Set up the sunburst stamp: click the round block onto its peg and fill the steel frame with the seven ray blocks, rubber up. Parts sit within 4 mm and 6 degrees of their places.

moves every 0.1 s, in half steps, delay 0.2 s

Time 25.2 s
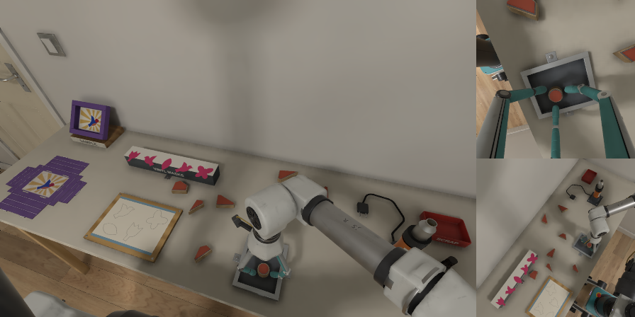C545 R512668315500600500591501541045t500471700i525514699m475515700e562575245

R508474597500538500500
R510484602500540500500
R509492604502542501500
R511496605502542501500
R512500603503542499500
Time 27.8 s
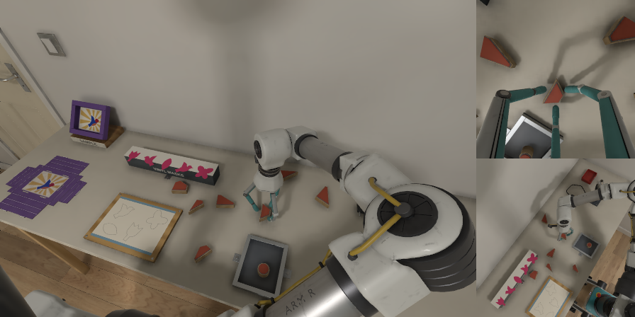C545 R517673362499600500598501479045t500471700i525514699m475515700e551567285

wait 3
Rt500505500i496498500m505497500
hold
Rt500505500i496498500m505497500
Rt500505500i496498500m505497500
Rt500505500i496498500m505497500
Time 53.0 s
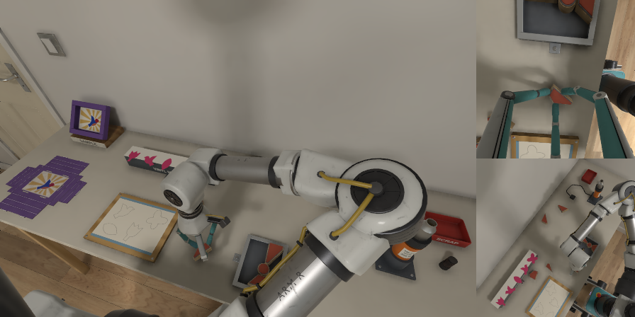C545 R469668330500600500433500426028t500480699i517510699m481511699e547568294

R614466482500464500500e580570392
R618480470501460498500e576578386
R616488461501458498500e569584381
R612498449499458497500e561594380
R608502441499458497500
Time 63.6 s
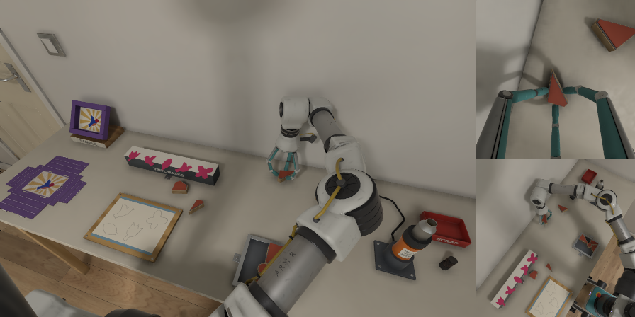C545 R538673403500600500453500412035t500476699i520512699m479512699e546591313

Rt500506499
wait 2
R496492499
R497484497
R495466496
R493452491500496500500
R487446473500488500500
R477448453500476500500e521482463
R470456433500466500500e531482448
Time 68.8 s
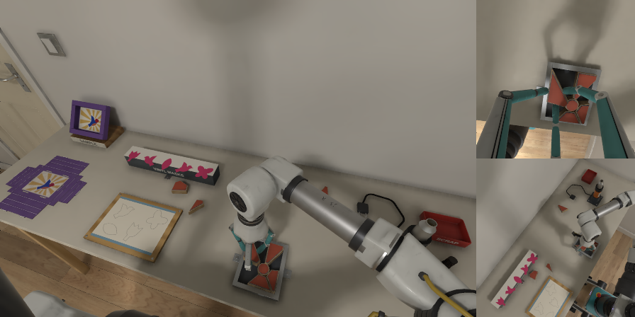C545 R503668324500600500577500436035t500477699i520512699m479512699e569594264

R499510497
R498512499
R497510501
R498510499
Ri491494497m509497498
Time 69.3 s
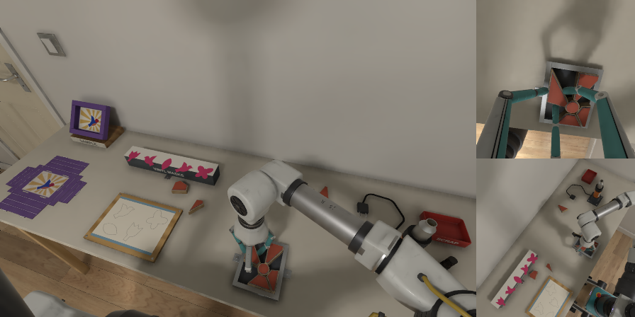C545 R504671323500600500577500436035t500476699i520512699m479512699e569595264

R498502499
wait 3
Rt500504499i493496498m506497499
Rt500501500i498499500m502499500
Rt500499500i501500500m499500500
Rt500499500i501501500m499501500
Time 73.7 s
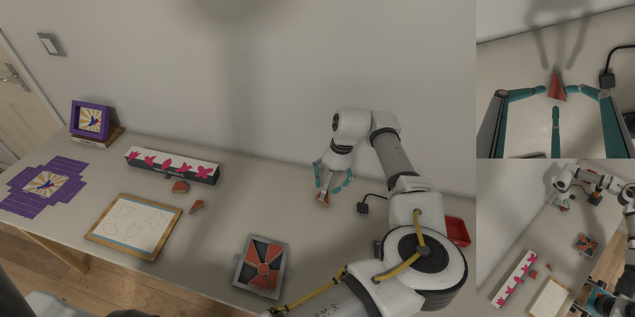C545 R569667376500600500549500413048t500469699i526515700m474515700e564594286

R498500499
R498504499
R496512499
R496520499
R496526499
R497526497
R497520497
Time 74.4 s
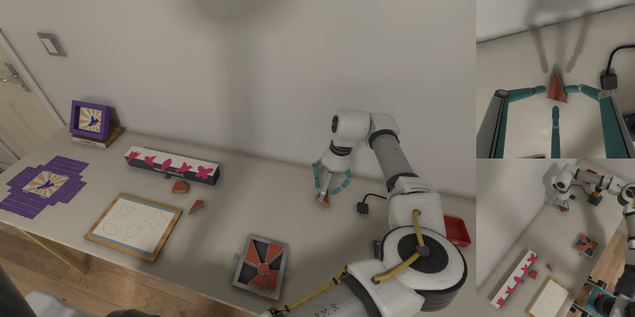C545 R569669376500600500549500413048t500469699i526515700m474515700e564595286

hold
R498504499
hold
hold
hold
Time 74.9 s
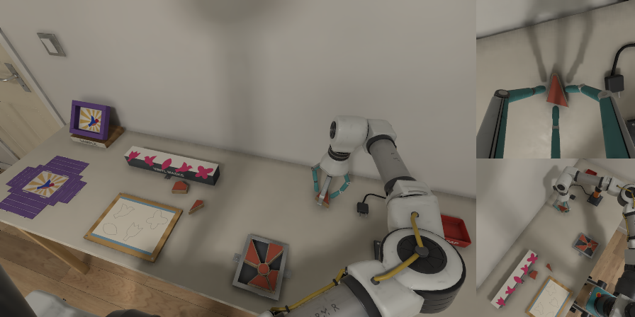C545 R569673376500600500549500413048t500469699i526515700m474515700e564596286

hold
Rt500505500i495497500m505497500
hold
Rt500505500i495497500m505497500
Rt500505500i495497500m505497500
Rt500505500i499500500m501499500
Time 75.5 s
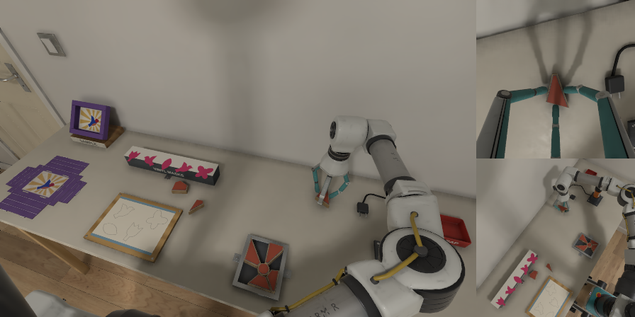C545 R569673376500600500549500413038t500474699i522513700m478513700e564596286

Rt500503499i495497498m504497498
Rt500505498i490494497m509495497
hold
hold
Rt500505499i492495498m508497498
hold
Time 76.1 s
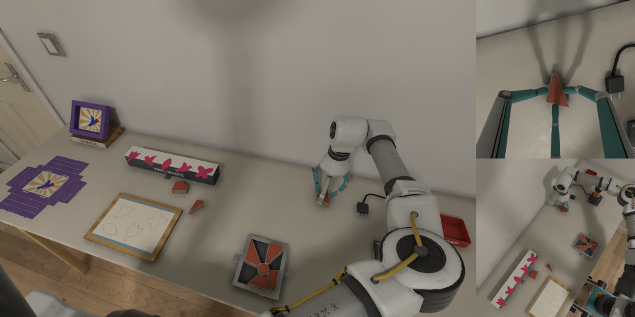C545 R569673376500600500549500413035t500476699i521512700m479511699e564596286

hold
R497492497
R497484497
R495466496500504500500
R488448491500510500500
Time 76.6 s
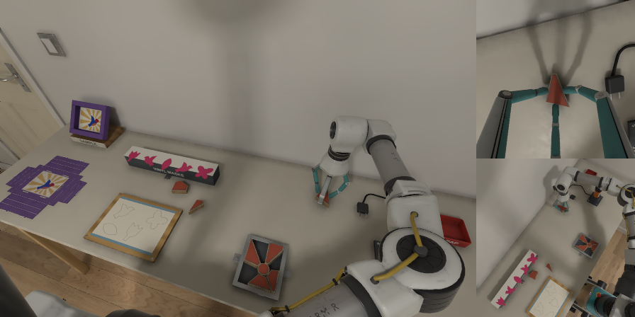C545 R569673376500600500549500413035t500476699i521512700m480512699e564596286

R473442481500532500500e501486487
R453444465500556500500e504486474
R439456453500578500500e508488462
R429464445500590500500e509490459
R424474441498596499500i491495497m508497498e509494459
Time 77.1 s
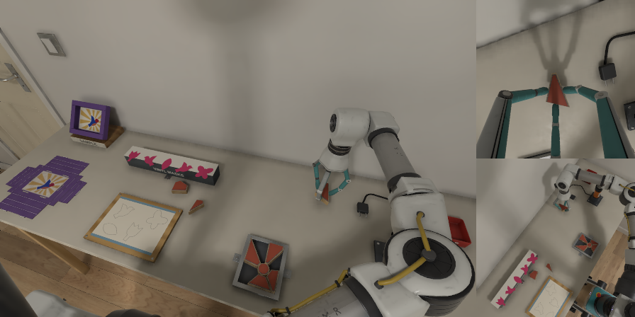C545 R563663371500600501524501403035t500476699i521512700m480512699e565592281

R422482440498600499500e509496461
R422488440499602502500e507498464
R422490440499602502500e508500462
R422492440499602502500e508502462
R422496440499600502500e507502466
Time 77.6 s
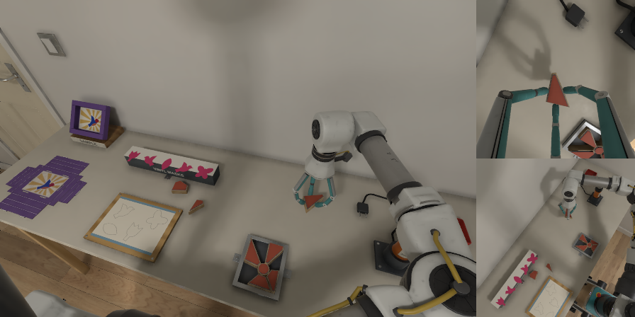C545 R548660359500600501455501410035t500476699i521512700m480512699e567591272

R422498440498602499500e504498472
R422498440498602499500e504498474
R420498439500602500500e502500477
R422502440499600502500
R422504440499600502500
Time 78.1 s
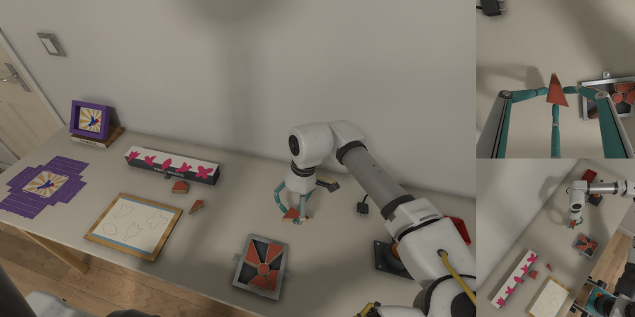C545 R534659348501600500410501456035t500476699i521512700m480512699e567590265

R422506440499600502500
R424508441499600502500e501500487
R427512444499596502500
R442516456499576502500
R458522469499552502500
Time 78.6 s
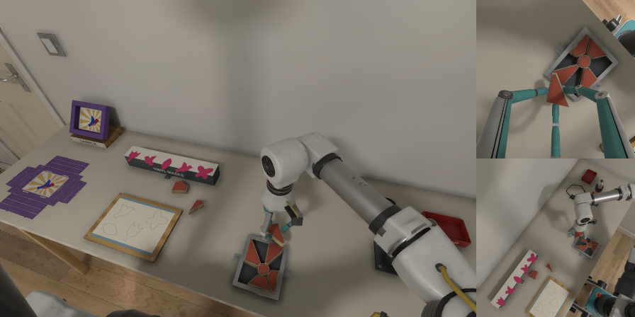C545 R517661335500600500405500532035t500476699i521512700m480512699e567588262

R479520483500528500500
R490514492
hold
hold
hold
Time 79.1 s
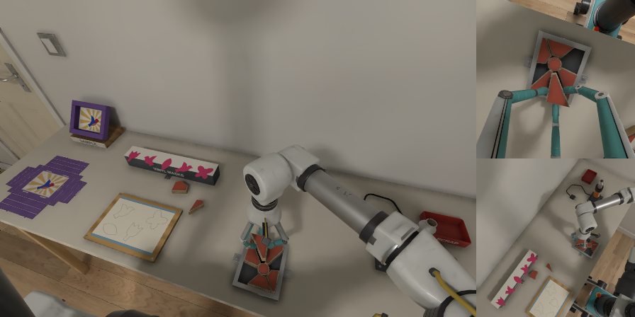C545 R512665331500600500415500553035t500476699i521512700m480512699e567588262

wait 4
R497498501500502500500
R497500503500504500500i490496497
R497504503500506500500
R498506506500506500500
R498508506
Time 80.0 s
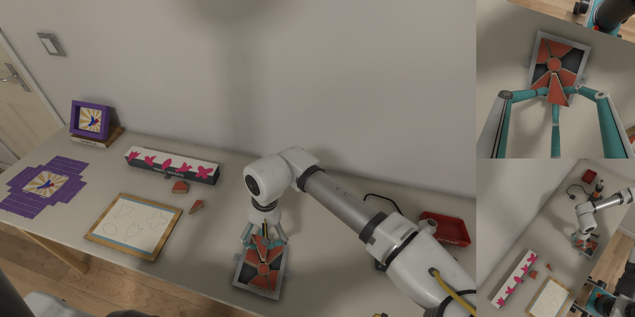C545 R512666331500600500416500554035t500476699i521512700m480512699e567588262

R497510503500504500500
R496510499
R497508492500500500500
R497506490500498500500
R497504490
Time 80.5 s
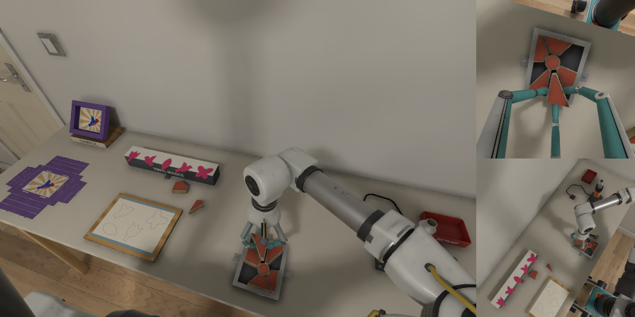C545 R512668332500600500418500557035t500476699i521512700m480512699e567588263

hold
hold
hold
Rt500503499i493496498m506498499
Rt500501500i498499500m502499500
Rt500499500i501500500m499500500
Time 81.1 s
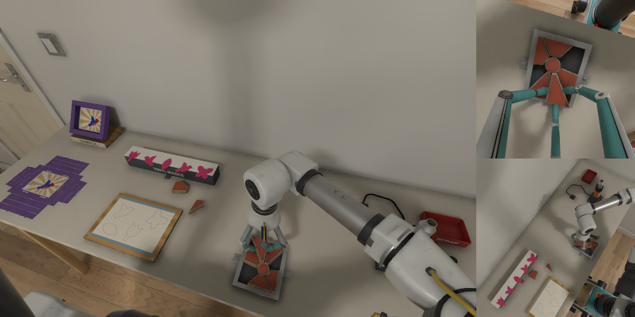C545 R511669331500600500417500556035t500476699i521512700m480512699e568589262

Rt500499500i501501500m499501500
Rt500498500i502501500m499501500
Rt500498500i502501500m498501500
Rt500498500i502501500m497502500
hold
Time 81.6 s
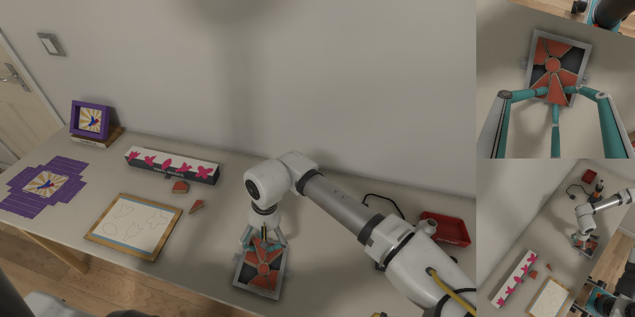C545 R511669331500600500417500556039t500474699i523513700m478513700e568589262

hold
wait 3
R499488497
R499478497
R498468499
R496468499t500499500
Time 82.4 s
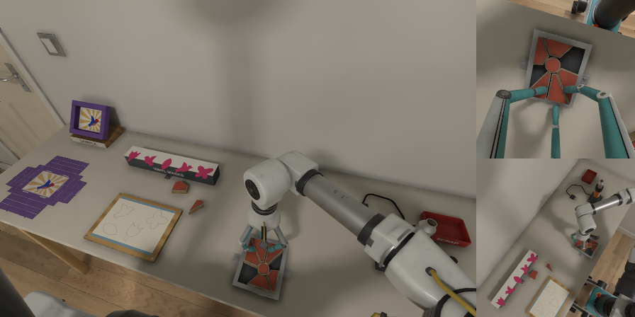C545 R512668331500600500417500556044t500472699i524514700m475515700e567589262

R496476499
R496486499
hold
hold
hold
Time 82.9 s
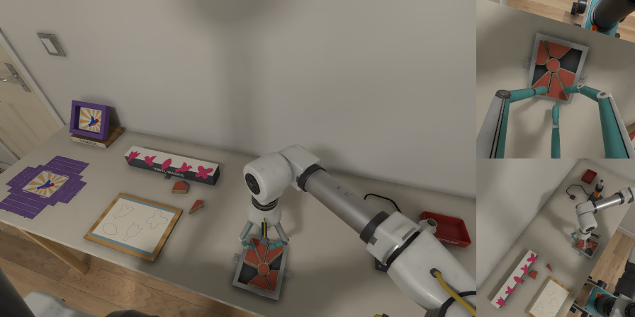C545 R512664331500600500417500556044t500472699i524514700m475515700e567587262

hold
B501506500
B503517500
B505530500
B506542500
B508552500
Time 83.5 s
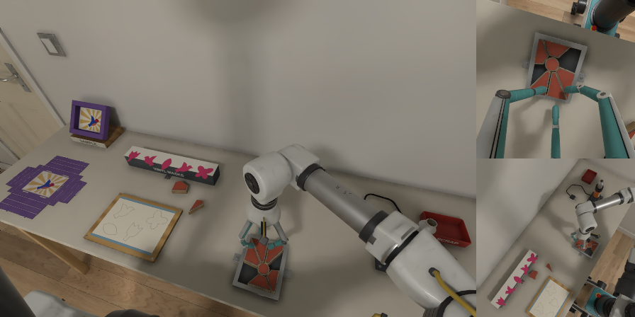C545 R509664332499600500417499556044t500471699i524514700m475515700e561586265

B509559499
B510562499
B510564500
B511564500
B510561500
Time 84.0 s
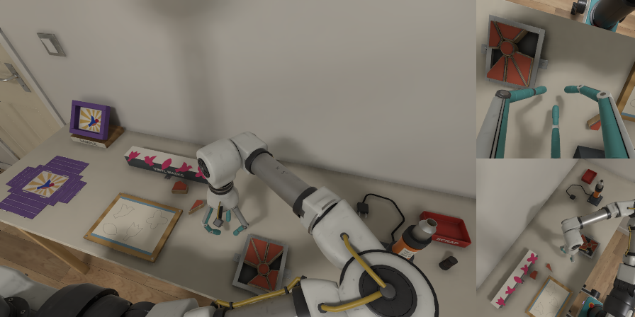C545 R480663345500600500417500556044t500471699i524514700m475515700e532586278

B509556500
B508549500
B506540500
B504529500
B503517500
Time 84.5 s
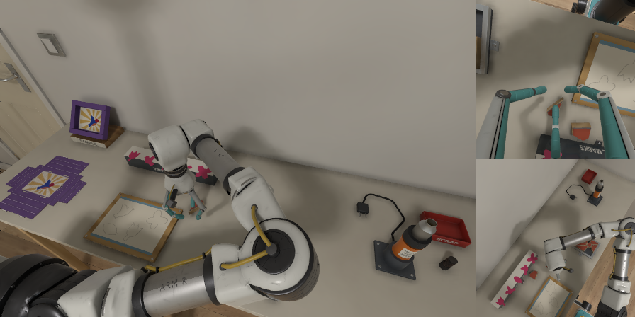C545 R452663358500600500417500556044t500471699i524514700m475515700e507587289

hold
hold
hold
hold
hold
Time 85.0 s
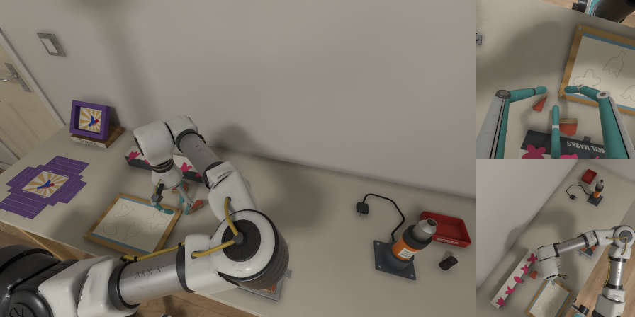C545 R448664360500600500417500556044t500471699i524514700m475515700e503588290

hold
R496496500500494500500t500503500i498499499m503498499 B500500500
R499496502500482500500t500508498i489494497m511494497
R503496503500460500500t500501500i498499500m502499500
R507496505500436500500t500506499i492495498m508495498
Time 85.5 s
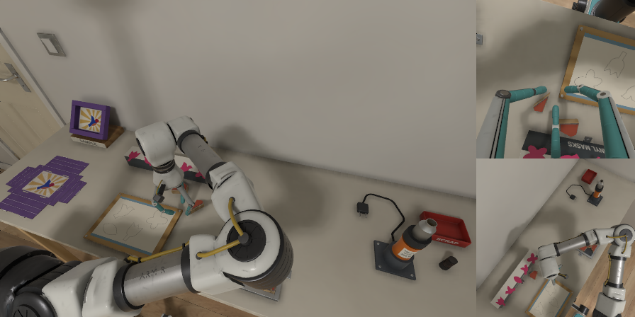C545 R447664360500600500416500555040t500474699i523513699m477513699e503587291

R506494507500418500500t500498501i504502501m496502501
R507494509500410500500i504502501e506516502
R507494509500406500500
R509496510500404500500
R509494510501404498500
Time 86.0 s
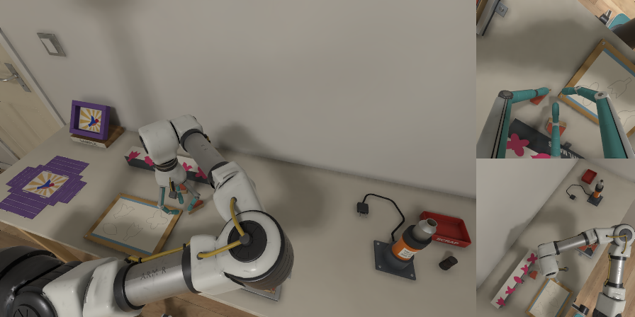C545 R449663362499600499400499502037t500475699i521512699m479512699e503589291

R509496510501404498500
R509496510500404500500e506514502
R509498510500404500500e506516502
R507498509502404501500e506520502
R507498509502404501500
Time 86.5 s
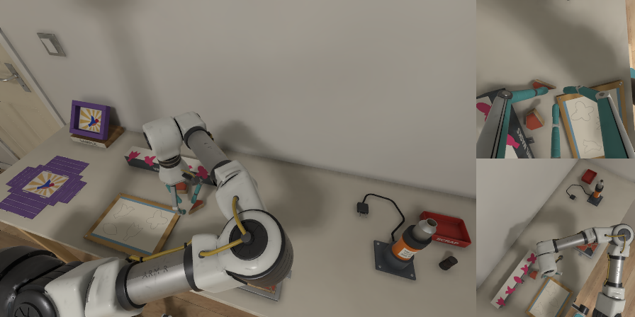C545 R452663364500600499418499443038t500475699i522513699m478513699e504590292

R507496509500404500500
R510496508500404500500
R509496510501404498500
R507498509500404500500e506516502
R507498509500404500500
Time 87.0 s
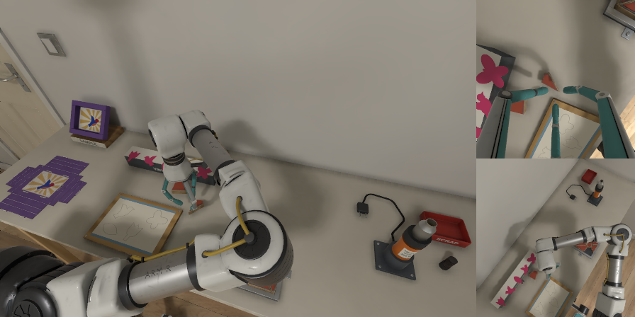C545 R454663366500600499479499402038t500475699i522513699m478513699e504591293

R509498510500404500500
R509498510502404501500
R507498509502404501500
R507498509500404500500
R509500510501404498500e503512503
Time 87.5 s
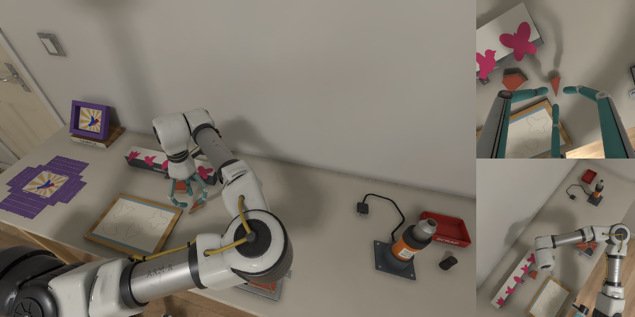C545 R456663368500600500540500408038t500475699i522513699m478513699e504593294

R509500510501404498500e505518504
R509500510500404500500
R508500507500404500500
R507502509500410500500
R506508507500428500500
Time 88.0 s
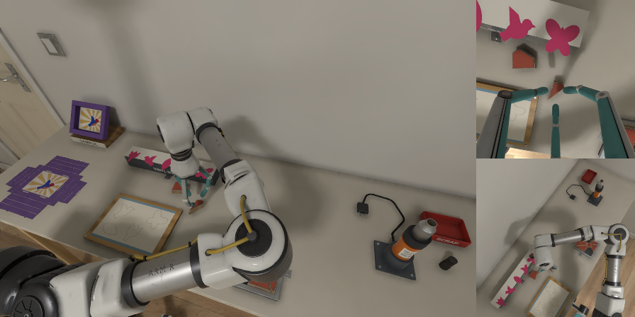C545 R458663371500600500592500461038t500475699i522513699m478513699e505594295

R503514503500448500500
R501516503
R498512499
hold
hold
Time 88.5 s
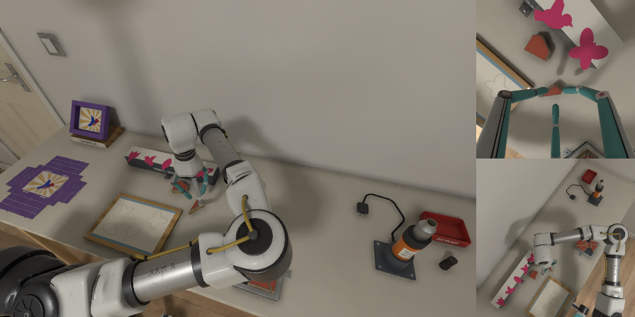C545 R460666372500600500600500495038t500475699i522513699m478513699e505595296

hold
hold
R498498499
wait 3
R496500499
R496506500500498500500
R494514500
R494522500
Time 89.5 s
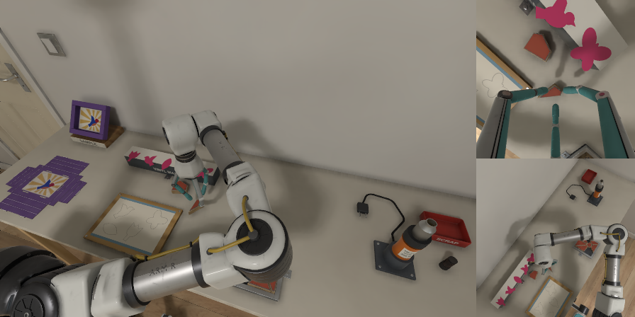C545 R460667372500600500600500495038t500475699i522513699m478513699e505595296

R494526500
R496526499
R498520499
R498512499
hold
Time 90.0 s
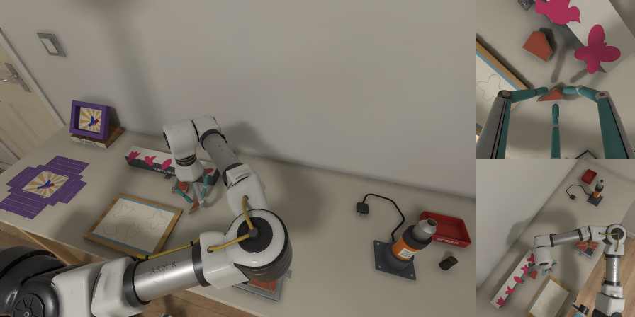C545 R459672372500600500600500496038t500475699i522513699m478513699e505597296

hold
hold
Rt500502500i498499500m502499500
Rt500504500i496498500m503498500
Rt500504500i496498500m503498500
Rt500504500i496498500m503498500
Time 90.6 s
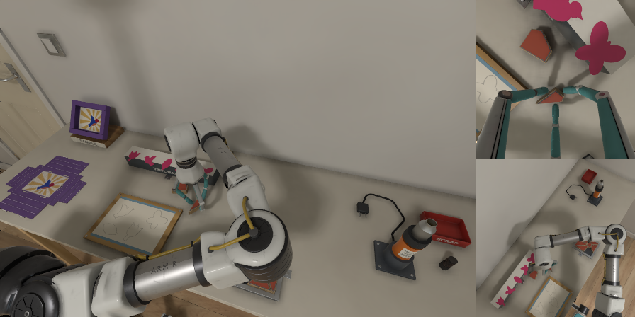C545 R459673372500600500600500496033t500477699i520512699m480512699e505597297

Rt500504500i496498500m503498500
Rt500504500i496498500m503498500
Rt500499500i500499500m499500500
Rt500503499i495497498m505497498
Rt500506498i492495497m508495497
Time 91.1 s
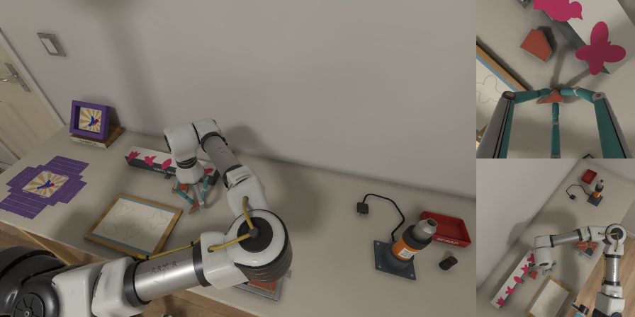C545 R459673372500600500600500496026t500481700i516510700m482510699e505597297

Rm508496498
hold
hold
R496494499
R498486499i493497498
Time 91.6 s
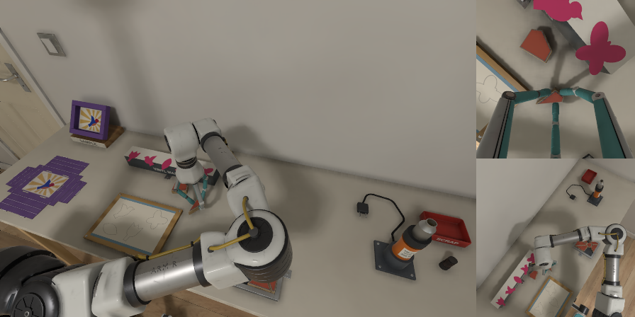C545 R459673372500600500600500496024t500482699i515508699m483510699e505597297

R499468497500504500500e501504496
R505452493500510500500
R519446479500528500500
R534448466501550498500
R548456452500572500500
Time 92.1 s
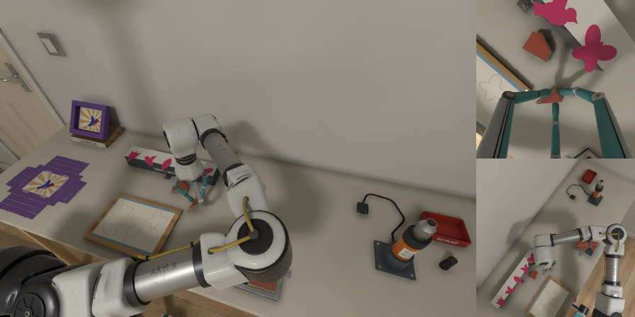C545 R460667371500600500600500491024t500482699i515509699m483510699e505597295

R558466443500586500500
R564476439500592500500
R565482437498594499500
R565484437498594499500
R565488437499596497500
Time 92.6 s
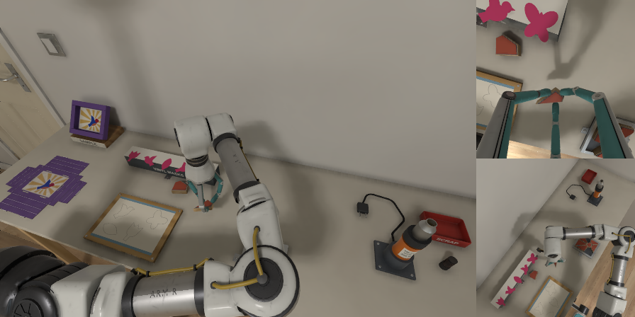C545 R472661360499600500578501437024t500482699i515509699m483510699e507602280

R565492437499596497500
R565494437499596497500
R565496437498596499500
R565496437500596500500
R565498437500596500500m508495498
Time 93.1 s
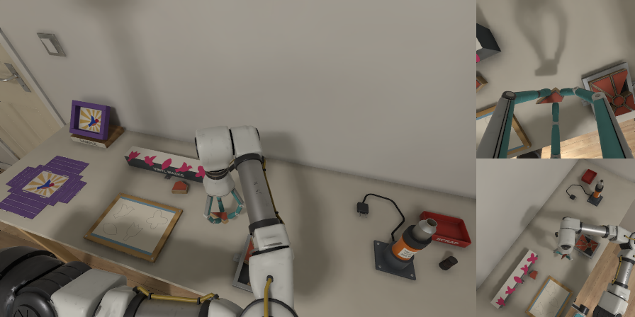C545 R487659348500600500520500402024t500482699i515509699m483510699e507614266

R564498439499594497500e490554449
R561498442498590499500e487536450
R558500443498586499500e486518447
R558500443498586499500e483508444
R562502440498588499500
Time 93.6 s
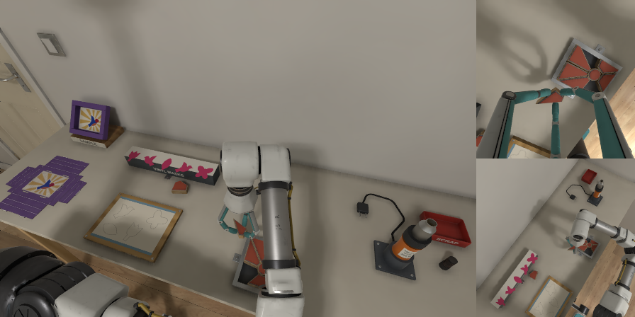C545 R500659336499600500455500411024t500482699i515509699m483510699e504625255

R564502439499592497500
R565504437499594497500
R564508439499594497500
R562510440498592499500
R552514449500576500500
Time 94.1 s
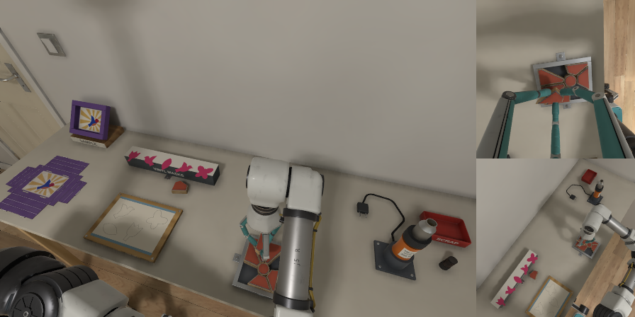C545 R514661323500600500410500457024t500482699i515509699m483510699e500627244

R536518462500554500500
R519518477501532498500
R508514490
hold
R498502499
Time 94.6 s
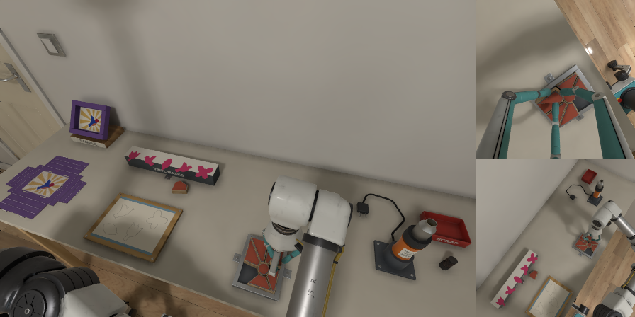C545 R522665316500600500400500494024t500482699i515509699m483510699e497629238

hold
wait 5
R496498500
R495500502500498500500
R494504504
R494506504500496500500
